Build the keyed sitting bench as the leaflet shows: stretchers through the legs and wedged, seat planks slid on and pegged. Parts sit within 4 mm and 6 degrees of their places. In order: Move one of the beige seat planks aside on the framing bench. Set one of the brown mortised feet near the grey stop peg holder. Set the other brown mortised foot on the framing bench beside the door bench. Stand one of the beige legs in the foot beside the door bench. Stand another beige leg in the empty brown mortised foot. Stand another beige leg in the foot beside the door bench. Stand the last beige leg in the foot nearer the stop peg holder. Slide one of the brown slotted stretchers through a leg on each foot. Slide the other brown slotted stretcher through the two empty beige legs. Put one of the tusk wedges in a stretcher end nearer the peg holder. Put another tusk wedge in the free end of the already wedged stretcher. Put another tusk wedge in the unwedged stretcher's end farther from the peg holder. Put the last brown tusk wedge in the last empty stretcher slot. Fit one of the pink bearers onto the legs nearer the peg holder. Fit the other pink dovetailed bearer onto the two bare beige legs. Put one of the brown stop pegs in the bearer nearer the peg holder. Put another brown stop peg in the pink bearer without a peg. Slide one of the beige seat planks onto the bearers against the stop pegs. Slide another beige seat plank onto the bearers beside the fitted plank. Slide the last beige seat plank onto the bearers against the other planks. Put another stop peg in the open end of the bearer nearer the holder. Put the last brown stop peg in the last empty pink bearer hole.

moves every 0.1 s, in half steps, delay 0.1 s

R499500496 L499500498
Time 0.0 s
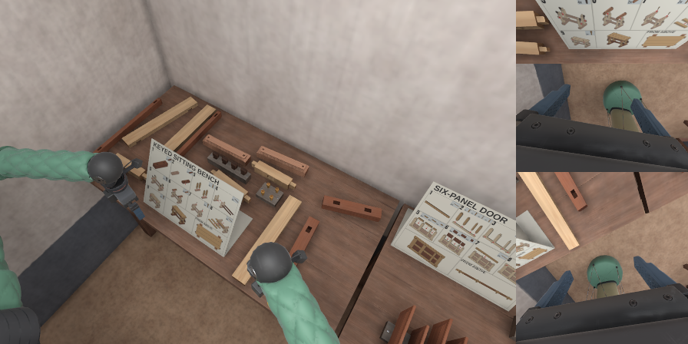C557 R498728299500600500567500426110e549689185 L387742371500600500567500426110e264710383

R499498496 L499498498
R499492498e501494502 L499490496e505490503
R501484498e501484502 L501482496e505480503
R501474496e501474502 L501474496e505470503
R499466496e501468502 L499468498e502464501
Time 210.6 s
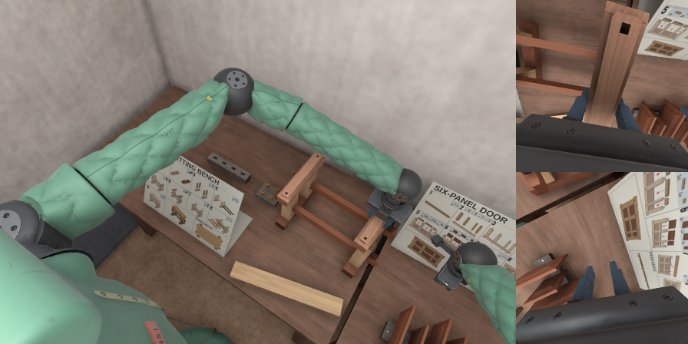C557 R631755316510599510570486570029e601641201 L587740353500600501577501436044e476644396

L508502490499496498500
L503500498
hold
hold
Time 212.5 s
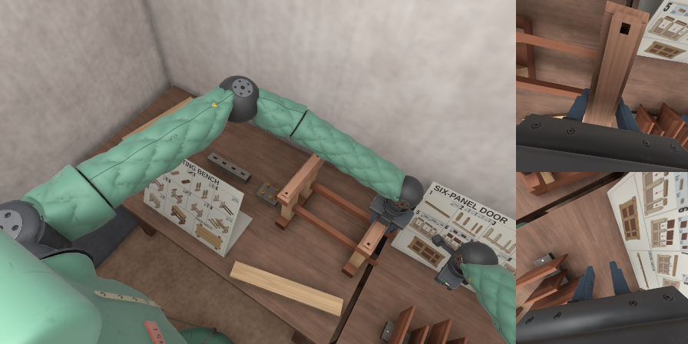C557 R630755316510599510570486570029e601641200 L588747353499600501578501437044e477649395

L497516499
L497510499e505508492
Re502504511 Le509506492
L496502500
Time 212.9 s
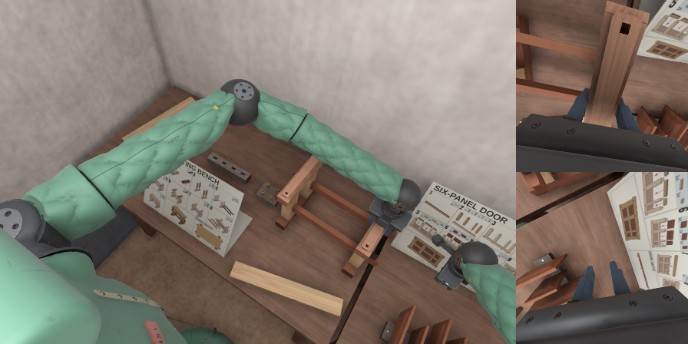C557 R631754316510599510570485570029e602640201 L589749352500600501578501437044e478650394

hold
hold
hold
hold
hold
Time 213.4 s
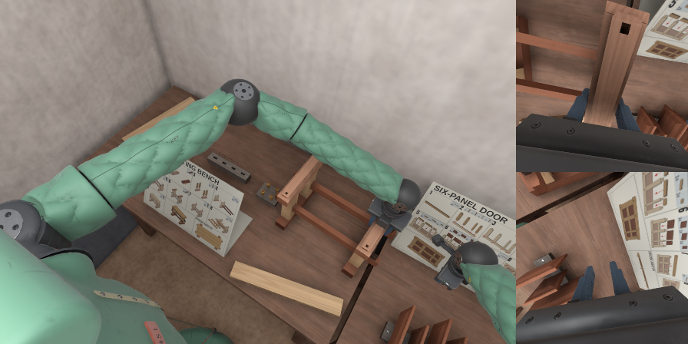C557 R630755315510599510570486570029e602641201 L589750352500600500578500437044e478651394

L496502500500500500516
hold
hold
hold
hold
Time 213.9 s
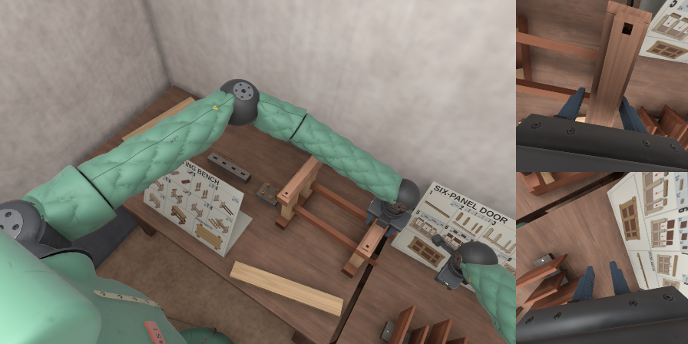C557 R630755316510599510570486570029e602641201 L588750353500600500578500437060e477651395

hold
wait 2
L497478499
L497454499
L495424503e495458508
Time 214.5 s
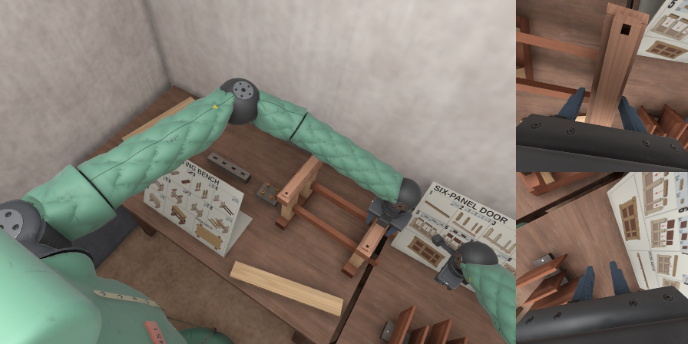C557 R631755316510599510570486570029e602641201 L588745352500600500578500437060e477648395

L483414511500498500500e485450514
L452438532e463462535
Re501506509 L422478556500498500500e433478556
L407498570e425490561
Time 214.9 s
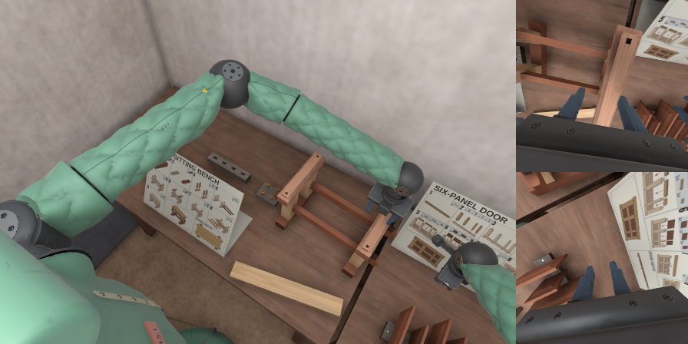C557 R630755316510599510570485570029e602641201 L580733359500600501579500438060e468638403

L404502569498498501468e421498559
L406498568e419494555
L405502564500498500500e414492551
L405498567500498500500e410490549
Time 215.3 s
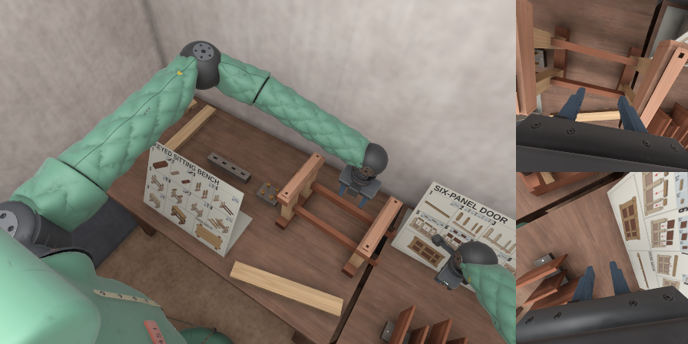C557 R631755316510599510570486570029e601641200 L561733373500600500579500439038e449636416

L404500569e408494546
L406498568499498503500e414500540
L406502568e412502536
L408500567500498500500e411498532
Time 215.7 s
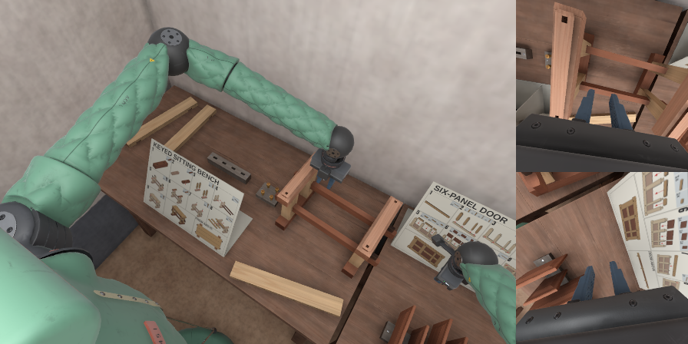C557 R630755316510599510570486570029e601641201 L541733388499600500580501440028e429634426

L408500567500498500500e409498528
L405500567500498500500e407502525
L405502567500498500500e405502522
L407508566500498500500e409504517
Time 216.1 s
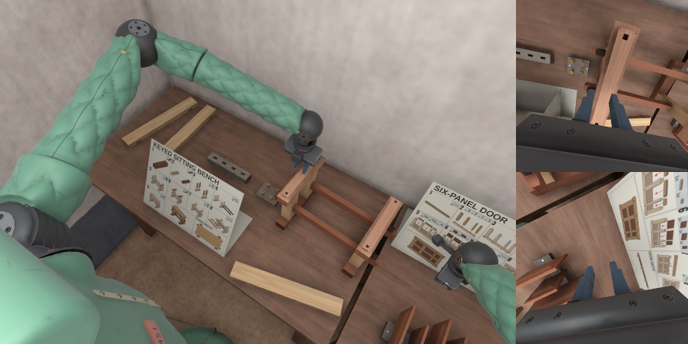C557 R630755316510599510570486570029e601641201 L522733403500600500581500441028e407633432

L409518566e416508513
L418540561500498500500e428524510
L429562552e443532507
L447588536499498503500e474544504
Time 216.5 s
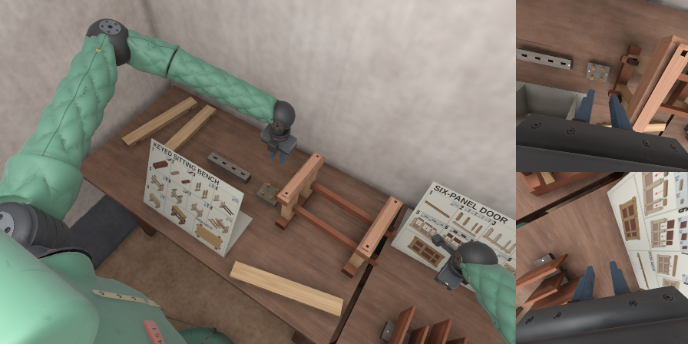C557 R630755316510599510570486570029e602641201 L505741416500600500582500442028e390637434

L468606520e504554502
Re501506509 L486614508500498500500e523556500
L495612503e529554498
L496608498e533560496
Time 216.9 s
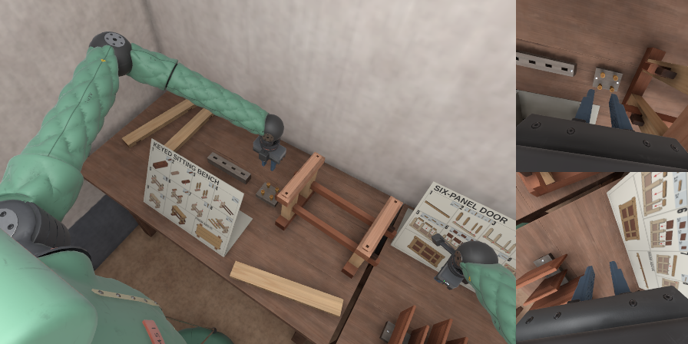C557 R630755316510599510570486570029e602642201 L501765419499600499582500443028e392648434

L499588498e530550495
L497572499e526538496
L496552498
L500526500
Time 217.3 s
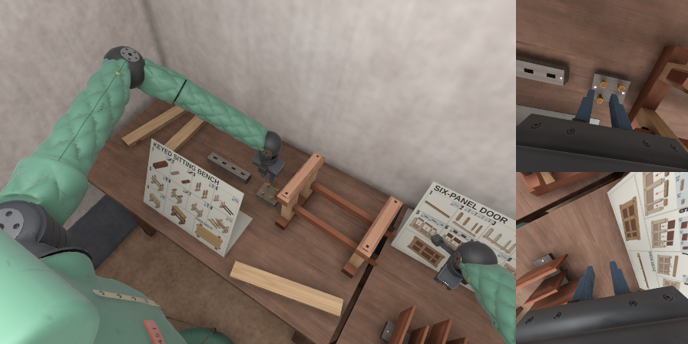C557 R630755316510599510570486570029e601642200 L501780419499600500582500443028e396656434

L499516498
L497510499
L497504499
hold
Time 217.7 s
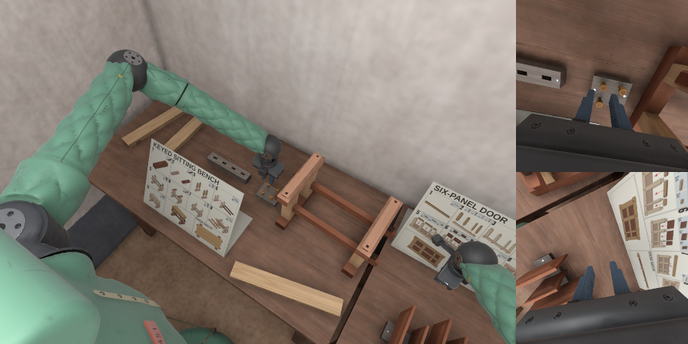C557 R630755316510599510570486570029e601642200 L501782419500600500582500443028e397657433

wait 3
L499500498
hold
hold
L499500498
hold
L500504500
L500518500
L499534498
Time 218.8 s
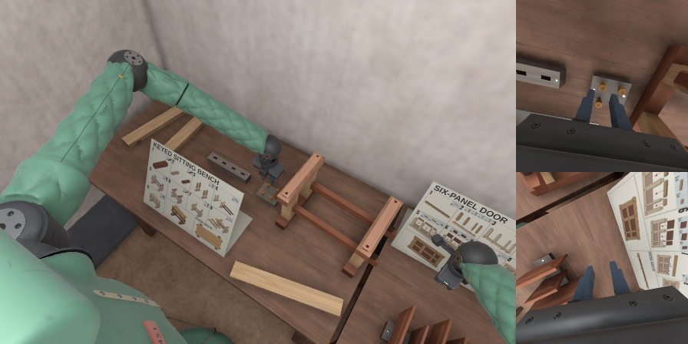C557 R630755316510599510570486570029e601642200 L501783419500600500582500443028e398658433

L498540497
L498540497
L499530498e518514496
L498518501e512506497
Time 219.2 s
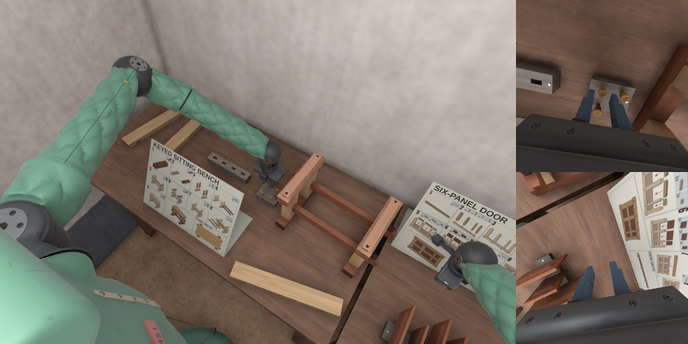C557 R630755316510599510570486570029e601641200 L501791418499600500582500443028e400663432

L497508499
hold
hold
L499500498500500500472
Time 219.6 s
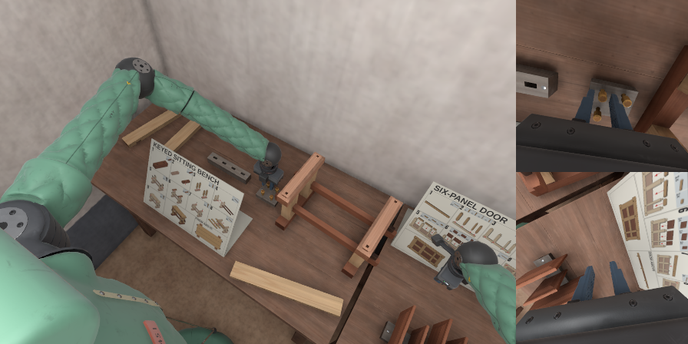C557 R630755316510599510570486570029e602641201 L501793419499600500582500443028e400663432

hold
hold
hold
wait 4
L498482501
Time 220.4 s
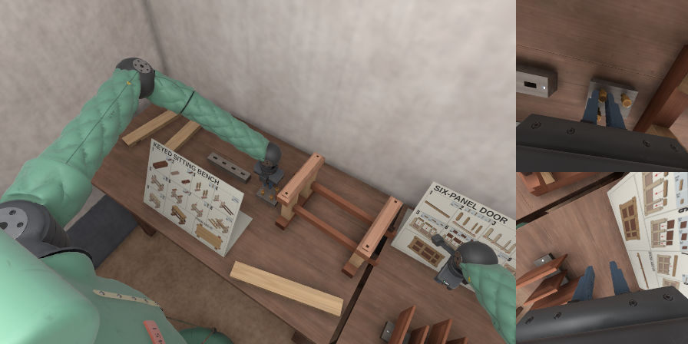C557 R630755316510599510570486570029e602641201 L501793418499600500582500443013e401663432

L500458500
L504434500
L512420500e498462504
L525408499e507452503
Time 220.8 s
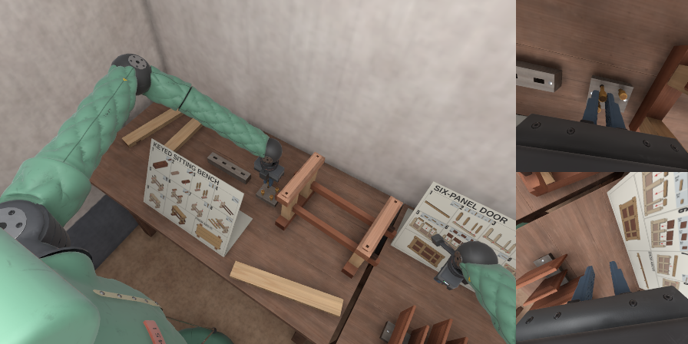C557 R630755316510599510570486570029e602641200 L502783419500600500582500443013e398657433

L534400498500502500500e513452501
L536398497e514452500
L538396497500502500500e516454499
Re501506509 L537400498500502500500e518456498
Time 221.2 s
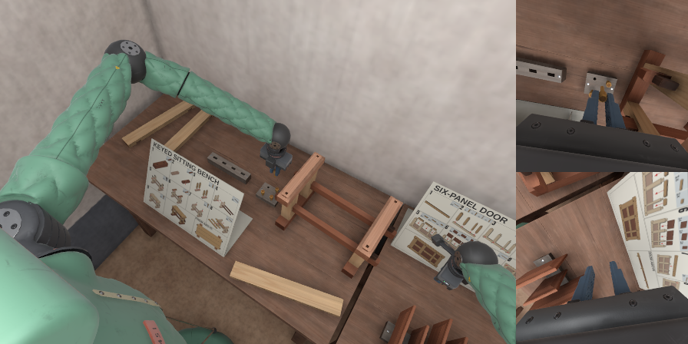C557 R630755316510599510570486570029e602641201 L509761418500600500582500442013e399646434

L538398500500502500500e521454496
L542400500500502500500
L548404498500502500500
L563418499500502500500
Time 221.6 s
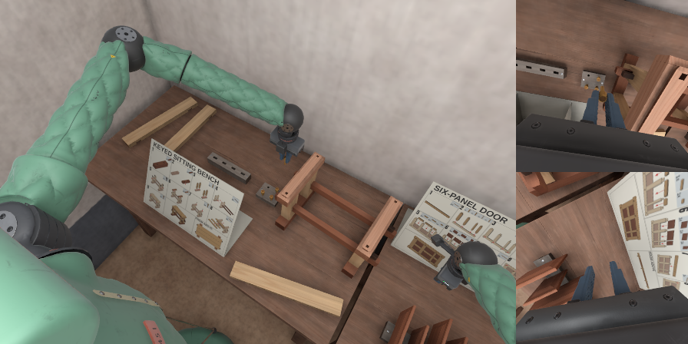C557 R630755315510599510570486570029e601642200 L518740418500600500581500441013e403637433

L579436498500504500500e573478485
L585464496500504500500e583488481
L581484497502504499500
L562498497
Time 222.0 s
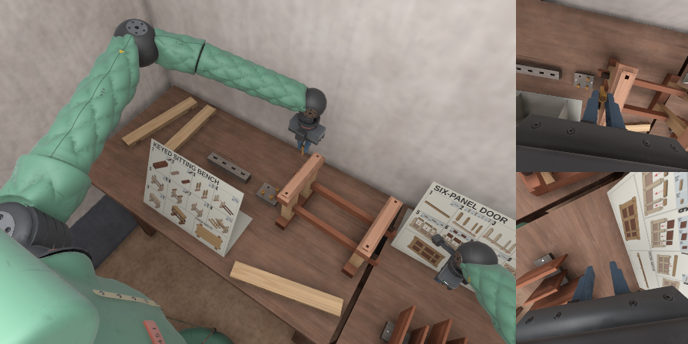C557 R630755316510599510570486570029e602642200 L535729417499600500579500439013e418633429

L541502498502502499500
L523502500
L512500500
L504500500
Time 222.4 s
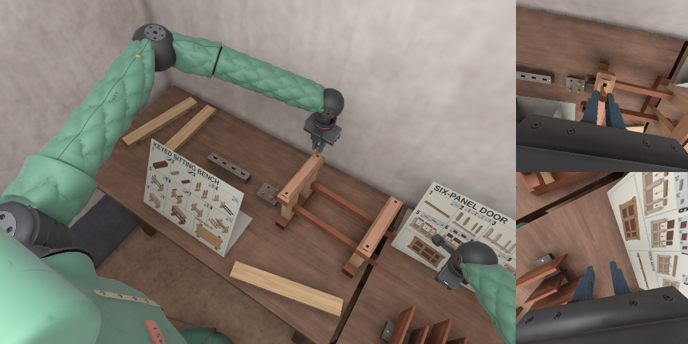C557 R630755316510599510570486570029e601642200 L544729417499600500579501438013e424635427

L500502500
hold
hold
hold
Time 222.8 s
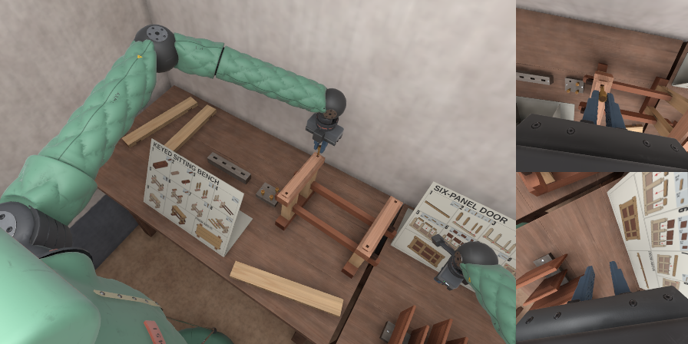C557 R630755315510599510570486570029e601642200 L544729417500600500579501438013e425635427

hold
hold
L496500500
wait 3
L496506498497500499500
L496512498
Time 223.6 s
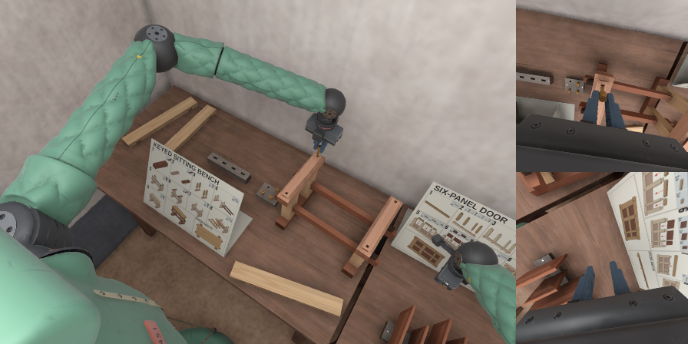C557 R630755316510599510570486570029e601642200 L544729417500600500579500438013e424635427

L496516500
L497516499
L496522498
L496528498e514512496
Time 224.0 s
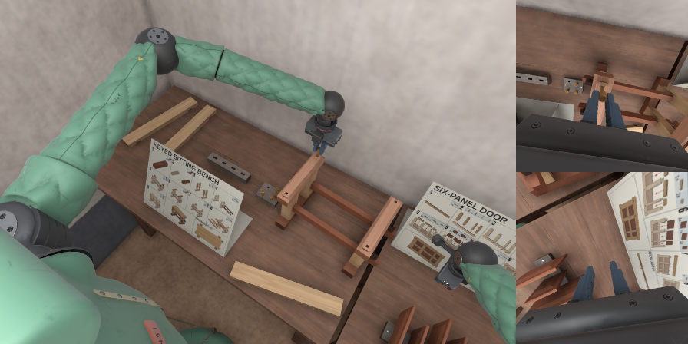C557 R630755316510599510570486570029e601642200 L544733417500600499579500438013e425638427

L497530499
L498526501
L496522500
L496516500
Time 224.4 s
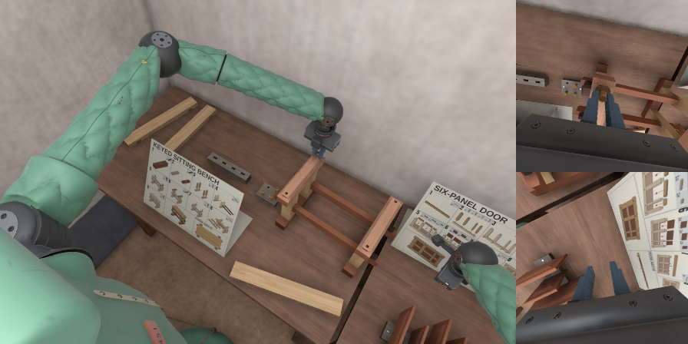C557 R630755316510599510570486570029e601642200 L544739417500600499579500438013e426640427

hold
L497504499
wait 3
L497504499500500500512
hold
